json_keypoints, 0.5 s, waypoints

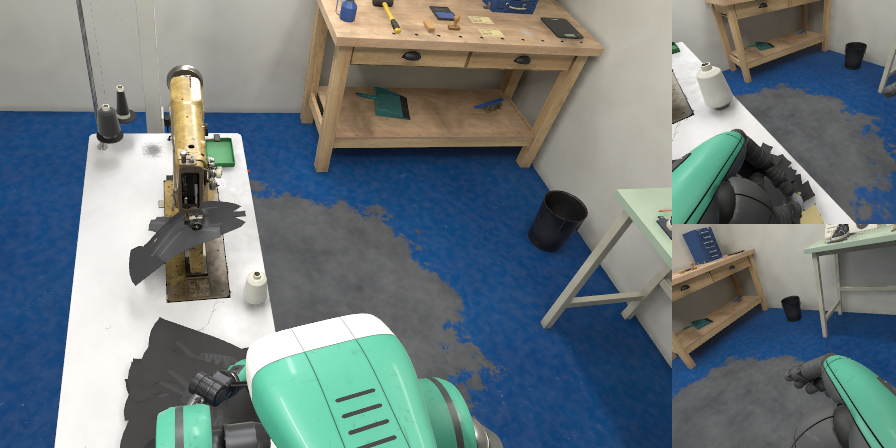R 368 -222 129, 74 21 -64, 28 -96 1, 96, tips 15 -12 123, 21 106 124, 4 106 125, -13 107 122, -28 104 102. L 344 19 84, -15 -48 -86, -95 31 0, 1, tips 16 -35 124, 16 -57 125, 7 -45 65, -10 -42 58, -21 -41 52. Base. Camera -309 190 1367, 66 -26 -71, -20 -97 16
{"right": {"points": [280.0, -246.7, 205.8, 352.1, -166.1, 127.9, 384.5, -277.4, 129.1], "thumb": [15.0, -12.1, 123.1], "index": [21.1, 105.7, 124.2], "middle": [4.0, 106.4, 125.3], "ring": [-12.5, 106.7, 121.6], "little": [-28.1, 104.4, 102.2]}, "left": {"points": [361.8, 76.3, 188.1, 333.8, 21.8, 84.4, 353.4, 15.5, 84.5], "thumb": [15.6, -35.2, 124.4], "index": [16.3, -56.9, 125.2], "middle": [6.6, -44.5, 64.8], "ring": [-9.8, -42.0, 57.5], "little": [-21.3, -40.8, 52.5]}, "base": [0.0, 0.0, 0.000]}

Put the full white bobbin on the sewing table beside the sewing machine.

{"right": {"points": [280.2, -246.8, 205.9, 352.2, -166.2, 127.8, 384.7, -277.5, 129.1], "thumb": [14.9, -12.0, 123.1], "index": [21.1, 105.6, 124.3], "middle": [3.9, 106.3, 125.3], "ring": [-12.6, 106.7, 121.6], "little": [-28.1, 104.3, 102.2]}, "left": {"points": [361.8, 76.2, 188.0, 334.2, 21.6, 84.3, 353.2, 15.5, 84.4], "thumb": [17.0, -43.0, 122.2], "index": [16.8, -51.7, 123.7], "middle": [6.6, -44.6, 64.8], "ring": [-9.9, -41.4, 58.0], "little": [-20.9, -40.8, 52.5]}, "base": [-2.4, -23.2, 0.035]}
